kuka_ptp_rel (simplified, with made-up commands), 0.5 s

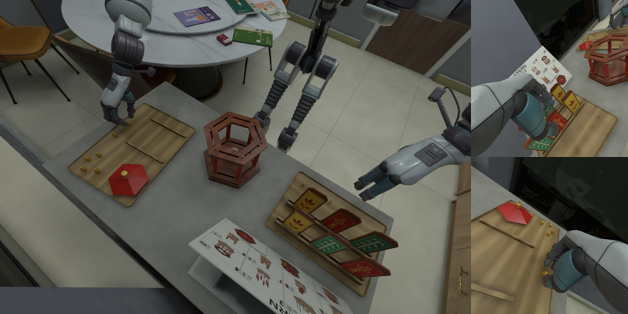R joints 111 66 -121 101 45 -37 65, 720 -412 49, 0 -1 -100, 100 -1 0, 21, tips 21 38 153, 33 79 155, 9 79 154. L joints 112 90 -96 124 80 -50 13, 567 404 254, 0 -1 -100, -91 41 0, 40, tips 22 -28 153, 34 -88 155, 9 -88 154. Torso joints 498. Base. Camera 970 216 704, -48 -24 -85, -57 81 9

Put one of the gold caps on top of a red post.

R: PTP_REL {A1 -2.26, A2 -0.72, A3 0.61, A4 -1.25, A5 -1.92, A6 1.03, A7 1.49}
R: GRIP(4.0)
R: SET_thumb({thumb_x 0.2, thumb_y 6.9, thumb_z 0.1})
R: SET_index({index_x 0.0, index_y -7.5, index_z 0.1})
R: SET_middle({middle_x 0.0, middle_y -7.6, middle_z 0.1})
L: GRIP(40.3)
